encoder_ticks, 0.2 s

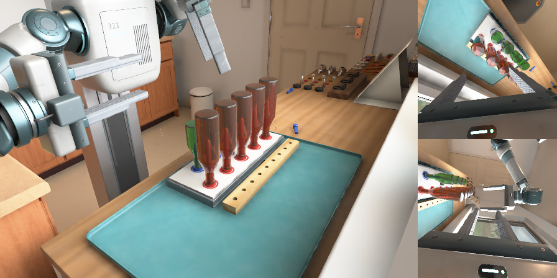R joints 34 64 -17 97 -25 76 -158, 524 -312 373, -1 100 1, 0 -1 100, 50. L joints 133 -4 -110 93 -60 84 -45, 519 -82 355, 22 25 -94, -77 64 -1, 128. Torso joints 714. Base. Camera 909 -606 498, -55 69 -47, 80 60 -5
2433,2772,1860,3154,1759,2917,249,50,3561,1998,801,3107,1364,2999,1540,128,714,0,0,2048

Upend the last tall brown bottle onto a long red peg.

done
